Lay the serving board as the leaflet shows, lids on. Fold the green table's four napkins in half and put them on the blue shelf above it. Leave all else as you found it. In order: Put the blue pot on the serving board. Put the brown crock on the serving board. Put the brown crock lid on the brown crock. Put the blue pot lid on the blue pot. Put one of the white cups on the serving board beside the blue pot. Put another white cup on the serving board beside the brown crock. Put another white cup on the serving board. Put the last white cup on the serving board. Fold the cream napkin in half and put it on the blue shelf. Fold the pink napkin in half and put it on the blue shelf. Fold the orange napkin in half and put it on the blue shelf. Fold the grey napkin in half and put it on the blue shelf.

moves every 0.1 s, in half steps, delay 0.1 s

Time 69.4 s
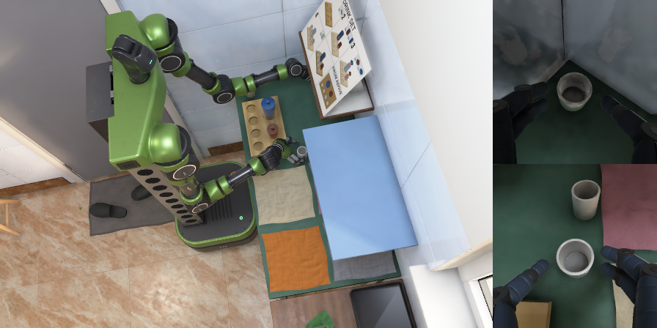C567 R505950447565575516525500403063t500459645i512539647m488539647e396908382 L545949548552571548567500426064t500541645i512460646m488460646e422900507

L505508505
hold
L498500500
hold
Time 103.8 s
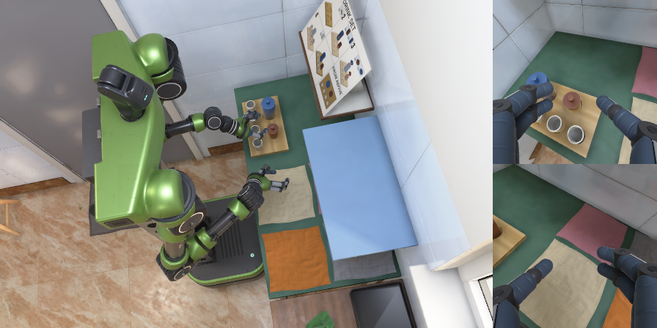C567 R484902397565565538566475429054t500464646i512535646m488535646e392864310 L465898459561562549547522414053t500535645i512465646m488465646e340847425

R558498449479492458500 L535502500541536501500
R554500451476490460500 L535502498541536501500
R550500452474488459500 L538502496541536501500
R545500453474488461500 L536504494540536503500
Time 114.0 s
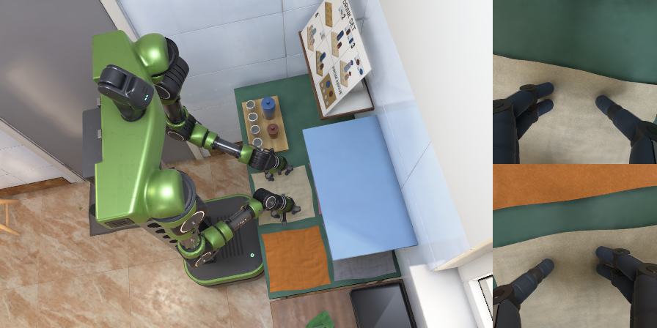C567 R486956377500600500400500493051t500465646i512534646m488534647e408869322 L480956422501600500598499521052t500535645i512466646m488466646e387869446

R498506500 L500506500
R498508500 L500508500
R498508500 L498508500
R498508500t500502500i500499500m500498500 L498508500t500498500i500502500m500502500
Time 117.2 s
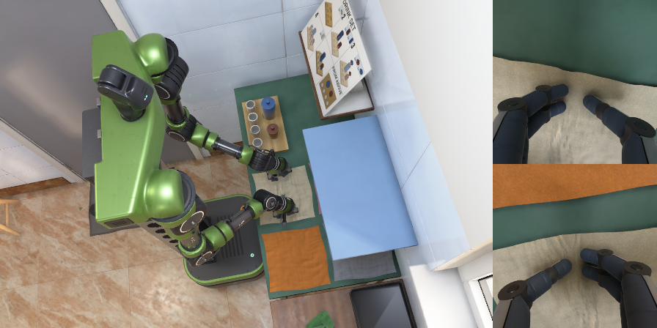C567 R486958377500600500400500494011t500487642i512515644m488516644e409870323 L480958422501600500598499521019t500519644i512484645m488482645e388870446

Rt500494502i500507502m500506502 Lt500505501i500490502m500492502
Rt500494502i500507502m500506502 Lt500505501i500490502m500492502
R496502499t500494502i500507502m500505502 Lt500501501m500492502
Rt500494502i500507502m500506502 Li500493502
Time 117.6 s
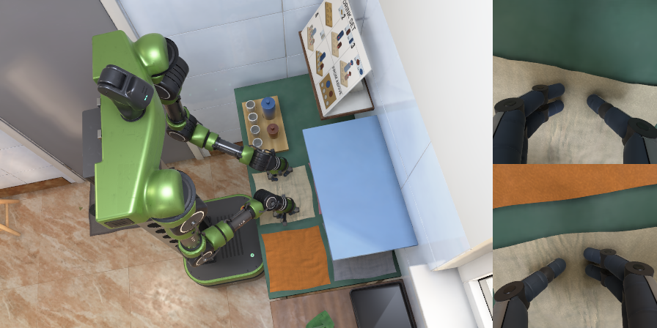C567 R486958377500600500400500493023t500480645i512519646m488520646e409870323 L481957422501600500598499521029t500524645i512478646m488479646e388870446

Rt500494501 Lt500498500
Ri500506501
Rt500497500i500504501m500503501 Lt500499499
R497506497 L494506501i500496501m500495501
Rt500504499i500498500m500498500
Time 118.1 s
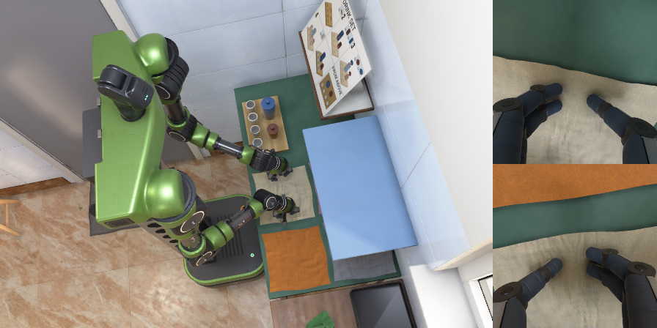C567 R486958377500600500400500493029t500476646i512522647m488521647e408870322 L481957422501600500598499521029t500523646i512476647m488477647e388870446

Rt500509497i500494498m500494498
Rt500514495i500490497m500490497 Li500496501
R498506498t500512496i500490497m500490497 L494508501i500496501m500495501
Rt500495502i500503501m500502501 Li500497501
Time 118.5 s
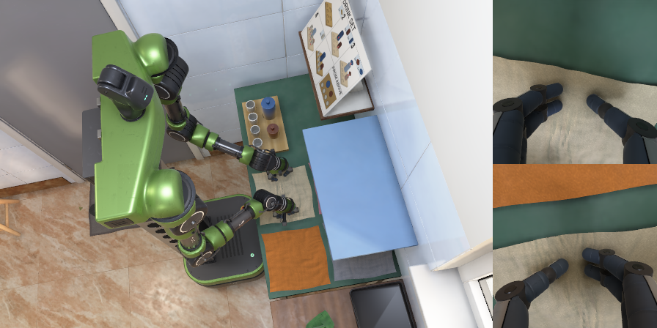C567 R486958377500600500400500493013t500486642i512515645m488517645e408870323 L481957422501600500598499521029t500523645i512477647m488478647e388870446

R500500500m500506502 L500500500m500495501
Rm500507503
Rt500494502i500506502m500507503
Rt500495502m500507503 Lm500497501
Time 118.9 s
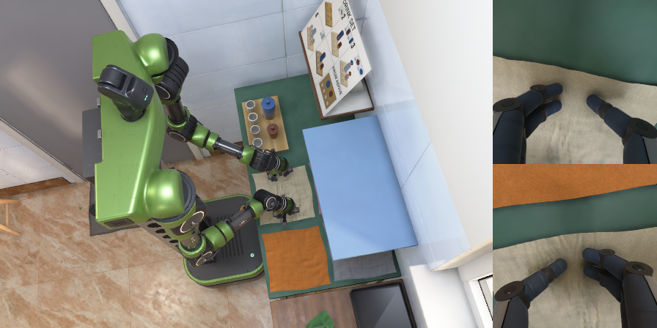C567 R486958377500600500400500493019t500481644i512518645m488518646e408870323 L481957422501600500598499521030t500523645i512476647m488476647e388870446

Rt500496502i500504502m500507502 Li500498501
Rt500498502i500502502m500503502 Lt500499500i500500501m500500501
Rt500504501i500496501m500497501 Lt500495500i500505500m500505500
Rt500505500i500495500m500495500 Li500506499m500506499
R496506499t500507500i500494500m500494500 Lt500495500i500507499m500507499
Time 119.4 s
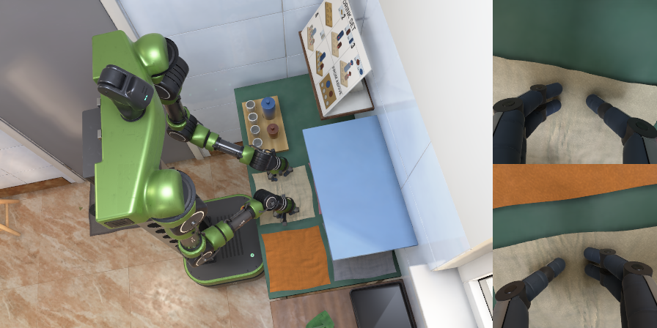C567 R486958377500600500400500493022t500480646i512519647m488519647e408870322 L481957422501600500598499521028t500522645i512477647m488476647e388870446

Rt500507499i500493499m500493499 Lt500495500i500506499m500506499
Rt500502499i500494499m500493499 Lt500495500i500506500m500505500
Ri500494500m500498499 L500502500t500495500i500505500m500505500
Ri500495500 L500504500t500495500i500505500m500505500
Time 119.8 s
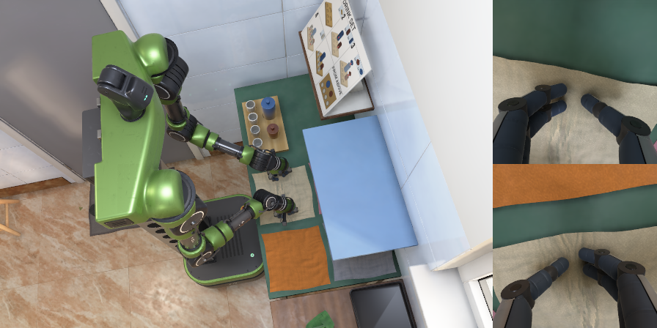C567 R486958377500600500400500493013t500484646i512512647m488516647e408870322 L481957422501600500598499521015t500515645i512483647m488483646e388870446

Ri500495500 L500506500t500495500i500506500m500505500
Rt500502499i500498499m500498499 Lt500495500i500501500m500505500
Rt500512495i500491496m500491497 Lt500495500m500505500
Rt500521490i500484492m500484493 Lt500495500m500505500
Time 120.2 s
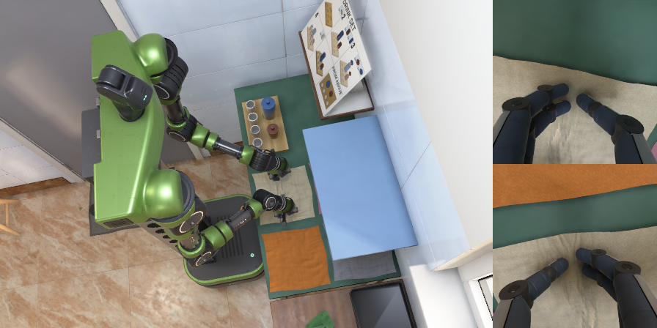C567 R485958377500600500400500493011t500484645i512509647m488515646e408870322 L481957422501600500598500521006t500510645i512484647m488489647e388870446

Rt500523488i500481491m500482492 Lt500495500m500505500
R500502500t500516492m500486494 Lt500495500m500505500
Rt500512494i500487494 Lt500495500i500501500m500505500
Rt500493507i500502504m500504505 L498500500t500499500m500506500
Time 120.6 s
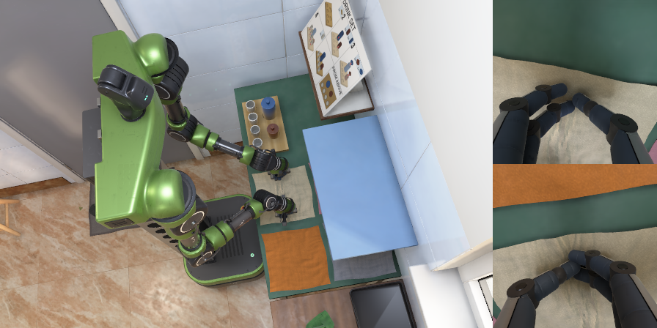C567 R486958377500600500400500493000t500498639i512501643m488503642e409870323 L481957422501600500598500521000t500505646i512482647m488494647e388870446

R500498500t500493506 L498500500t500496498i500505499m500503499
Rt500496504i500501503m500502503 Lt500495498i500505499m500504498
Rt500501502i500499502m500498502
Rt500502501i500499501m500497501 Lt500495498
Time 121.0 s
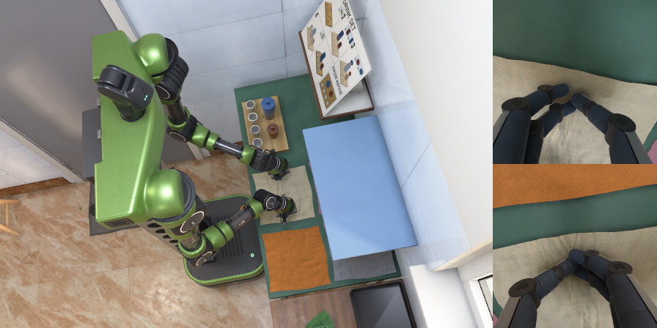C567 R486958377500600500400500493000t500494644i512501646m488505646e409870323 L481957422501600500598499521000t500504646i512485647m488496647e388870446

Rt500503501m500496501 Lt500493496i500504498m500506497
R498498500t500505500m500495500 L498494502t500484491i500511495m500514493
R498490500t500507497i500494497m500494497 L496488501502500502500t500479487i500515493m500519490
R498488500t500499498i500501499m500501498 L495486503t500490493i500506497m500510494
